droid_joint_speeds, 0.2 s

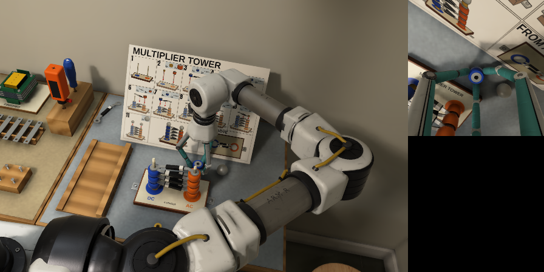R joints 102 57 -104 101 -89 80 -45, 520 -243 18, 0 0 -100, -2 -100 0, 30, tips 0 -21 200, 20 11 200, -18 11 200. Torso joints 270. Base. Camera -137 -253 870, 68 0 -74, 10 -99 9

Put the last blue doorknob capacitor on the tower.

[0.00, 0.00, 0.00, 0.01, 0.00, 0.01, 0.01, 0.92, 0.000, -0.002, -0.003, -0.006, -0.003, 0.000, 0.035, -0.017, -0.009, 0.000, 0.000, 0.000, 0.00]
